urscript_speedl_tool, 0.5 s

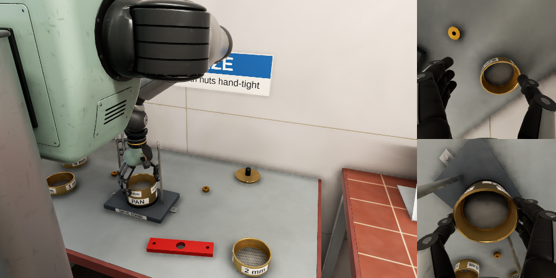R -224 562 816, -1 100 0, -82 -1 -57, 97, tips 0 -59 145, 23 51 147, 0 56 147, -23 52 147. L -339 549 1082, -1 100 -1, -27 0 96, 109, tips 0 64 145, 23 -62 147, 0 -63 147, -23 -62 147. Base. Camera 650, 1 43 90, 100 -1 0

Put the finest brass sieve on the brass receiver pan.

speedl(in_tool([0.000, 0.000, 0.000, 0.00, 0.00, 0.00]), a=5) # right
rq_move(44) # right
set_thumb([0.000, -0.023, 0.000]) # right
set_index([0.000, 0.015, 0.000]) # right
set_middle([0.000, 0.020, -0.001]) # right
set_ring([0.000, 0.017, -0.001]) # right
speedl(in_tool([0.000, 0.000, 0.000, 0.00, 0.00, 0.00]), a=5) # left
rq_move(35) # left
set_thumb([0.000, 0.000, 0.000]) # left
set_index([0.000, 0.000, 0.000]) # left
set_middle([0.000, 0.000, 0.000]) # left
set_ring([0.000, 0.000, 0.000]) # left
set_base([0.000, 0.000, 0.000])
